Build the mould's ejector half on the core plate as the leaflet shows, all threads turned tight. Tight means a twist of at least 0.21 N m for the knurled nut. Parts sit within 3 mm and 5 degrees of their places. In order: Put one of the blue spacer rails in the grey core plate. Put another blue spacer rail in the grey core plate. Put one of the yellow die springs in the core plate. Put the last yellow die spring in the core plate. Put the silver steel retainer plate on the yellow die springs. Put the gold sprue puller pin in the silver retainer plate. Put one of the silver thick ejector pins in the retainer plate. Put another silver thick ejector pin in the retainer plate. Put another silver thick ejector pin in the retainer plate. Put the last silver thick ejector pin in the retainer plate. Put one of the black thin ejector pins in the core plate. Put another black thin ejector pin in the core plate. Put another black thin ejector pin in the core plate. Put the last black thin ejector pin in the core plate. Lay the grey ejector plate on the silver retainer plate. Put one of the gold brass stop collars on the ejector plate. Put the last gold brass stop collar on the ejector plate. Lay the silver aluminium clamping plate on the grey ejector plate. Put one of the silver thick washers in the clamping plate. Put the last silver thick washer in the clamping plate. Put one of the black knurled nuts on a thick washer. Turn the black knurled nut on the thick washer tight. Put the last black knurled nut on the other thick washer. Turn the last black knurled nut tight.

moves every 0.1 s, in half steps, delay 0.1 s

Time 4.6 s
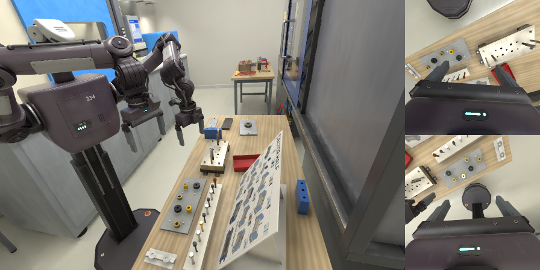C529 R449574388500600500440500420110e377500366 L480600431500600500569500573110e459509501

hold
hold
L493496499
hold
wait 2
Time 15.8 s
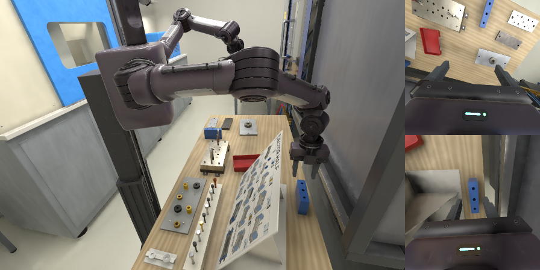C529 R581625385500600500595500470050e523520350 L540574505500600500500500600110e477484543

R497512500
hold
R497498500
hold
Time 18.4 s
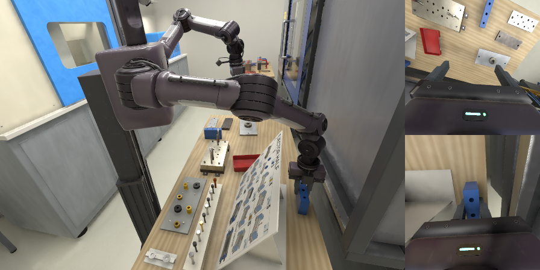C529 R581643384500600500595500469028e525533355 L540574505500600500500500600110e477484542

hold
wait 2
R497484500
R496464499
R498432499
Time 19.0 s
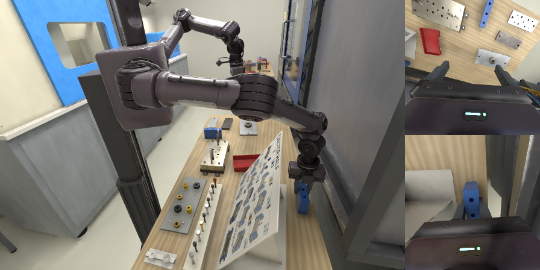C529 R581641384500600500595500470028e525532354 L540574505500600500500500600110e477484542

R496404499
R496390499
R496390502
R496390502e494444498
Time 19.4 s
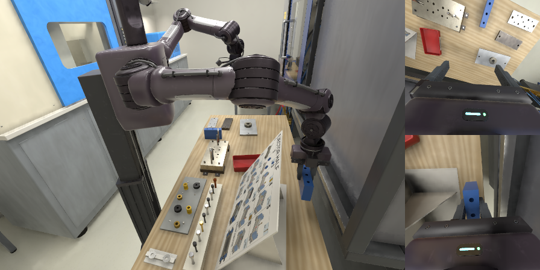C529 R581621383500600500595500470028e523522348 L540574505500600500500500600110e476484543

R499390502e493446499
R497390500e492450501
R497390500e491444508
R497390500e489434517
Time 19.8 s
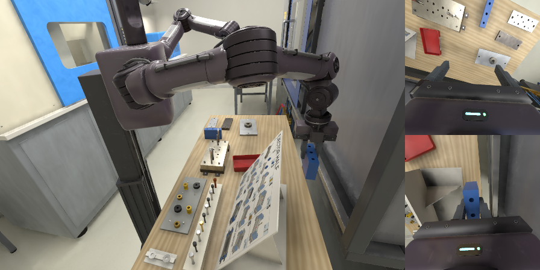C529 R581598384500600501595500470028e520510346 L540574505500600500500500600110e477484543

R494392501e487428526
R484404508498494499500e482436519
R468422518498486499500e479444514
R445452530500472500500e479458501
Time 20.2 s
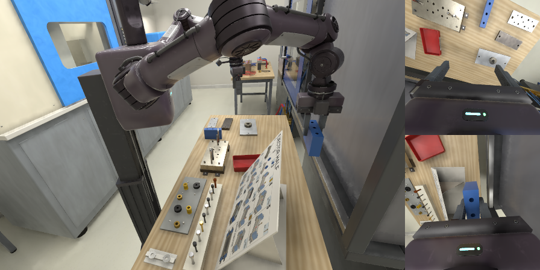C529 R579576385500600500596500473028e516495347 L540574505500600500500500600110e477484543

R425476543500462500500e482474491
R413490551500456500500e484484488
R409494553500452500500e488488493
R408496555500452500500e491490498
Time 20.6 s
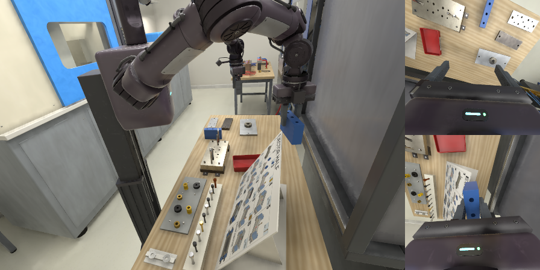C529 R563572395501600500600499503028e510488344 L540574505500600500500500600110e477484543

R407498556499452502500e495490503
R410504556499452502500e500492510
R411512554500452500500e504494514
R412522553500454500500e511496522
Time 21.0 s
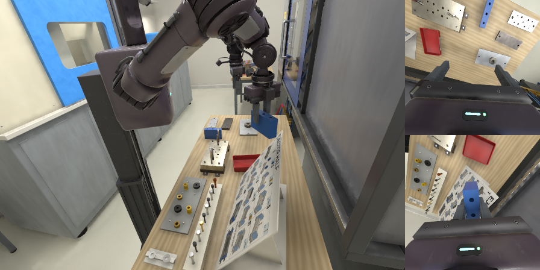C529 R543573407500600500592500539028e508486343 L540574505500600500500500600110e477484542

R415532550500456500500e518500529
R416540551500456500500e524504537
R416542551500456500500e527506547
R416540551500456500500e532514553
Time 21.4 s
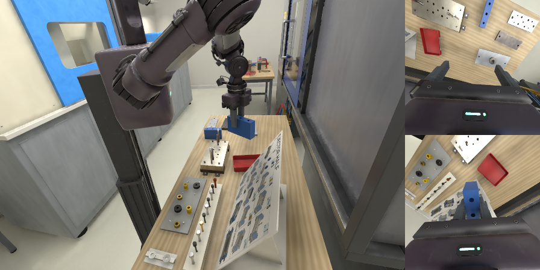C529 R524582419501600500573500568028e511485349 L540574505500600500500500600110e477484542

R417540549500456500500
R417540549500458500500
R417540547500458500500
R422540543502460501500
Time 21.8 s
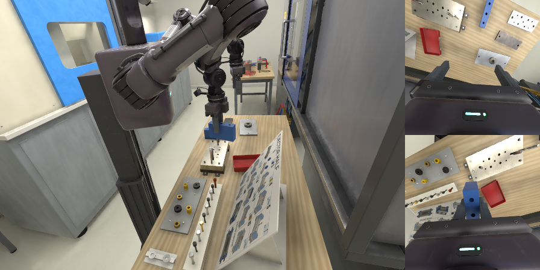C529 R506592430500600500546500589028e518488363 L540574506500600500500500600110e477484542

R435540537500466500500
R454536525500478500500
R476532511500488500500
R492524501e503510518
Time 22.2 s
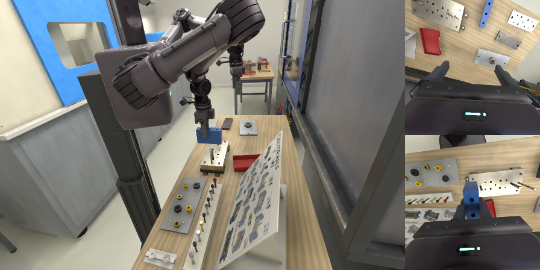C529 R494601438500600500525500597028e522493380 L540574506500600500500500600110e477484542

R497514498
R498504496
hold
R498496499
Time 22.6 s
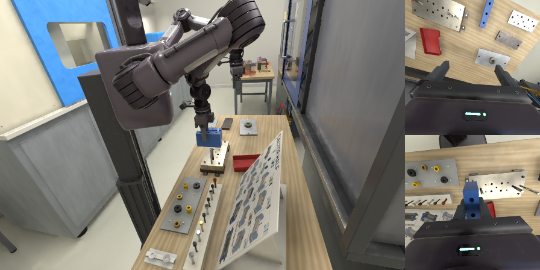C529 R494605438500600500525500597028e523495383 L540574506500600500500500600110e477484542

hold
hold
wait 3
R498496496
R497496495
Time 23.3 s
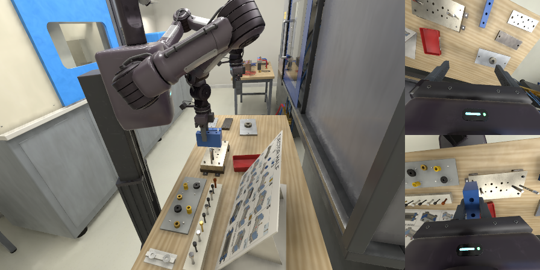C529 R494605438500600500525500597028e523495383 L540574506500600500500500600110e477484542

hold
hold
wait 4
R500500500
R502504501
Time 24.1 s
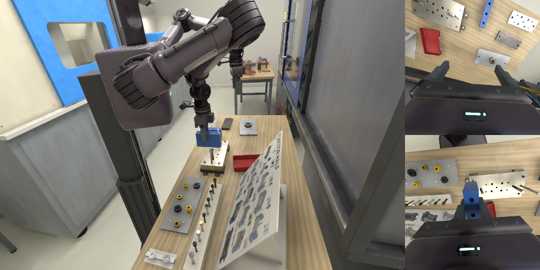C529 R494605438500600500525500597028e523495383 L540574506500600500500500600110e477484542

R502506501501498498500
R500504500
R498504499
R498506499
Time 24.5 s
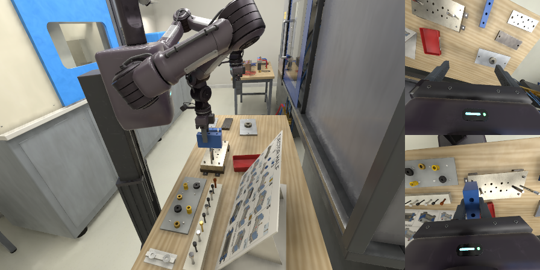C529 R494607438500600500524500597028e523496383 L540574506500600500500500600110e477484542

R498506499
R497504498
R497504498
R497502498
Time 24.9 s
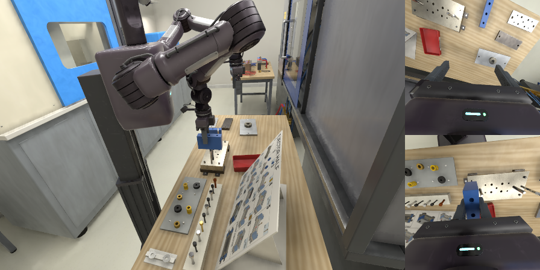C529 R494609438500600500524500597028e524498384 L540574506500600500500500600110e477484542

R500500497
hold
hold
hold
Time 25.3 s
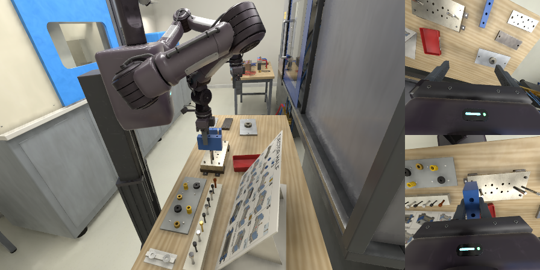C529 R494610438500600500524500597028e524499385 L540574506500600500500500600110e477484542

R497508498
R498522496
R498536496498500499500
R498546499
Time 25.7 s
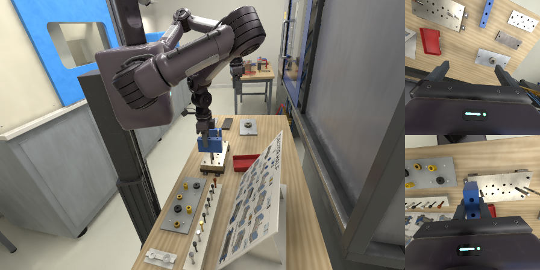C529 R494614438500600500524499597028e525501386 L540574506500600500500500600110e477484542

R498552499e508534519
R498550499e506534518
R498548496e505532517
R498542496e504530511
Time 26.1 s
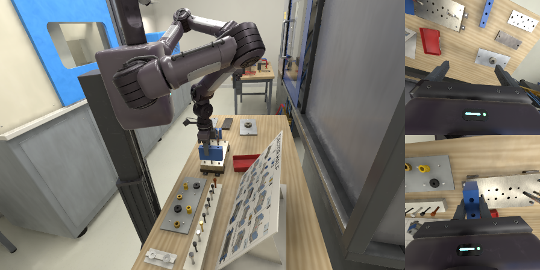C529 R495626438500600500524500597028e526509391 L540574506500600500500500600110e477484542

R498526499e502520507
R500512497e502510501
Re501502498
hold
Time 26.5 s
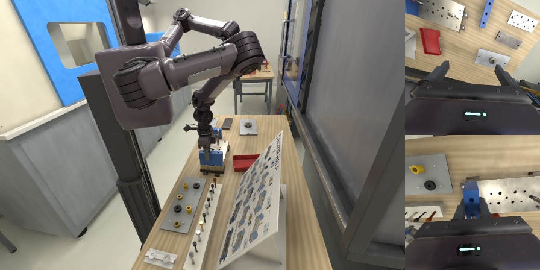C529 R494632438501600500524500597028e527514393 L539574506500600500500500600110e477484542

R500498497
hold
R498496499
hold
hold
hold
R498500499500500500512
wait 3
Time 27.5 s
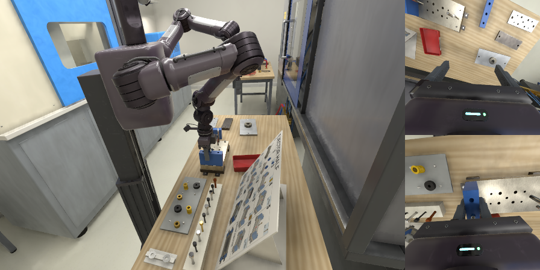C529 R494632438501600500524500597028e527514393 L540574506500600500500500600110e477484542

R500498497
hold
hold
R500488497
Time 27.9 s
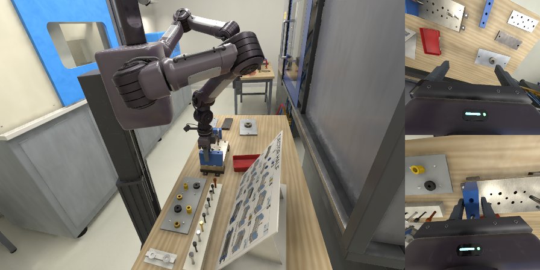C529 R494632439500600500524500597040e527514393 L540574506500600500500500600110e477484542

R502474497
R502450494
R501428493
R512428482
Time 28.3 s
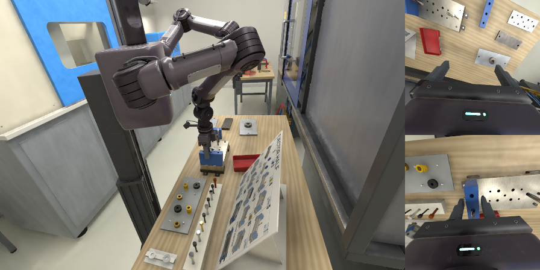C529 R495626438500600500524500597040e526510390 L540574506500600500500500600110e477484542

R524440463
R540460443e489458417
R552478429e486466405
R558488421e482480401
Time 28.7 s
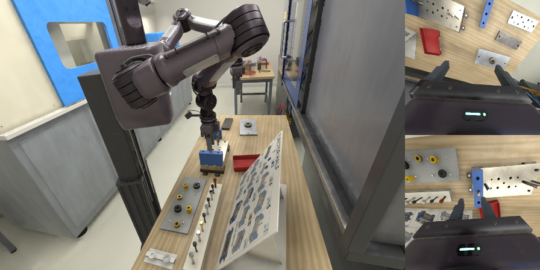C529 R501613431501600500524500597040e524499376 L540574506500600500500500600110e477484542

R561490420e476486402
R555492424500500500500e473498405
R550492430e475524403
R539494444e480536423
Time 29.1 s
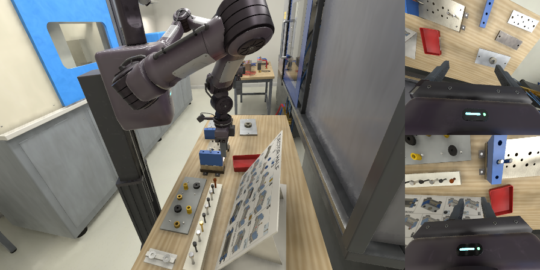C529 R514610414500600500524500597040e519496354 L540574506500600500500500600110e477484542

R524496463e486524453
R512498482
hold
R499498502
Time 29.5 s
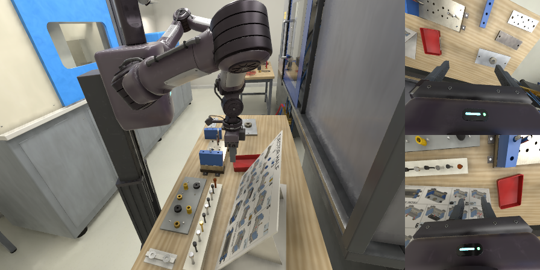C529 R521610405500600500524500597040e515501342 L540574505500600500500500600110e477484542

hold
hold
hold
B499501499
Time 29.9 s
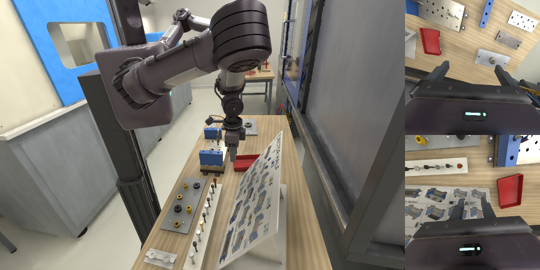C529 R521610405500600500524500597040e515501342 L540574506500600500500500600110e477484542

B494506495
B486515488
B478524481
B471532475
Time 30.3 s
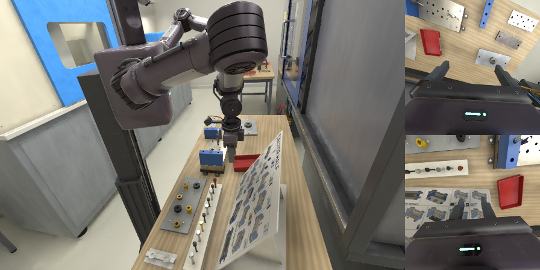C529 R518610405500600500526500597040e511501343 L539575505500600500502500600110e475484544

B465538471
B460542467
B458545465
B458547463
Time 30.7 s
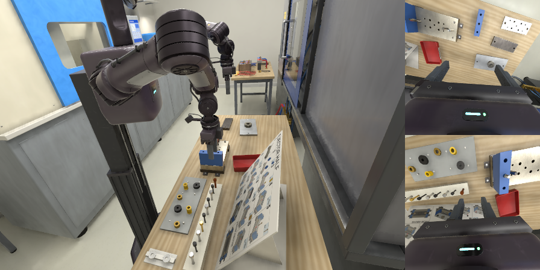C529 R498609413501600500534500594040e486501351 L527574511500600500511500599110e468484555

B459546463
B460544465
B463540468
B468535473
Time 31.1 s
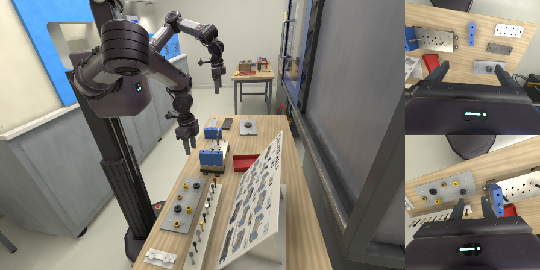C529 R475610425500600500544500590040e456501364 L515574519500600500522500598110e462484568

B474528478
B481520484
B489511490
hold
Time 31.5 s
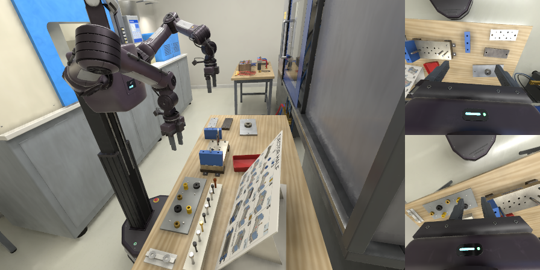C529 R461609434501600499551500586040e438501375 L508574525500600499529501596110e459484577

hold
hold
hold
hold
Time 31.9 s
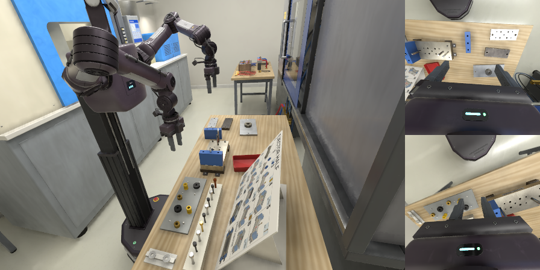C529 R461610433500600500551500586040e437501375 L508575523500600500530500596110e459484577

hold
hold
hold
hold
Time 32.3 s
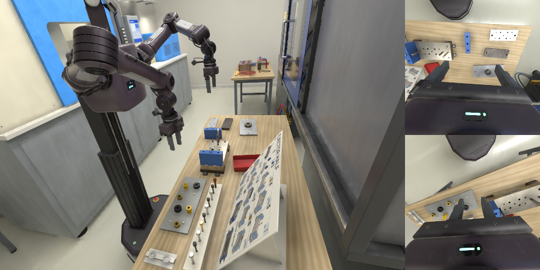C529 R460609434501600500551500586040e437501375 L507574525500600500529500596110e458484578

hold
hold
hold
hold
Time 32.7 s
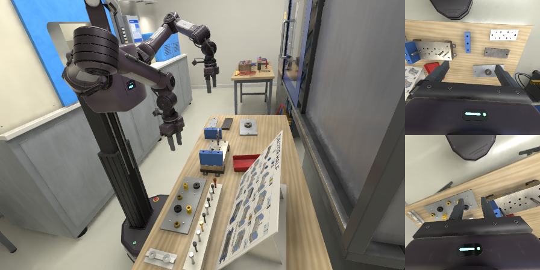C529 R460610434500600500551500586040e437501375 L508574524500600500529500596110e458484578

hold
hold
hold
hold
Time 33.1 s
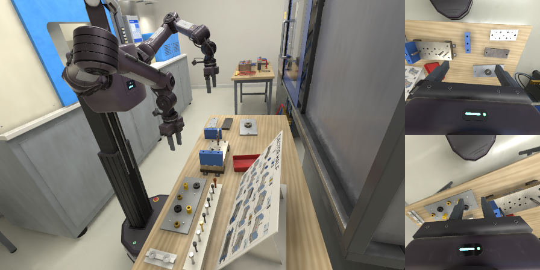C529 R460610434500600500551500586040e437501375 L508574524500600500529500596110e458484578

hold
L496498502
hold
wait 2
L498514499500500500460
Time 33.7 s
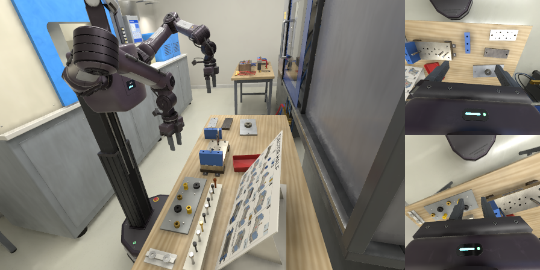C529 R460610434500600500551500586040e437501375 L507574525500600500529500596110e458484578

L499534494500498500460e521524496
L497560490500496500460e532544498
L497582488500494500500e540558498
L498594486500494500460e544570496
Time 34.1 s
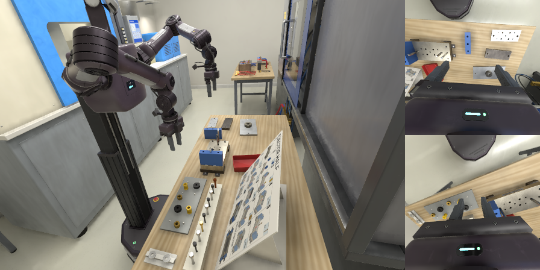C529 R460610434500600500551500586040e437501375 L507582523500600500528500596106e462489578

L498600486500494500460e542574492
L498602486501492498473e537574489
L497600485500492497500
L497594485498494499500e527562478
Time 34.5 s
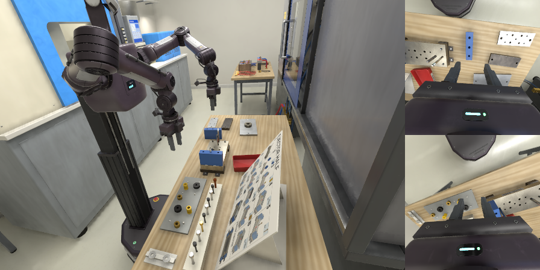C529 R460610434500600500551500586040e437501375 L508604520500600500523500597050e471505577

L497584488e522562482
L498568493500498500500
L498550496
L498532499
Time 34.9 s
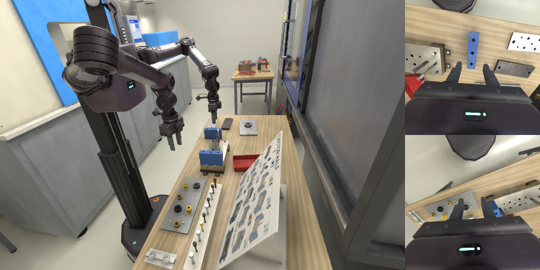C529 R460610434500600500551500586040e437501375 L508624518499600500520500598050e475517573

L497518500
hold
hold
hold
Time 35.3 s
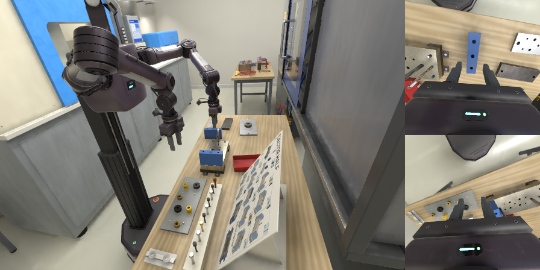C529 R460610434500600500551500586040e437501375 L508629518499600500519500598050e476520572

hold
L498508499
L498520499
L497536500
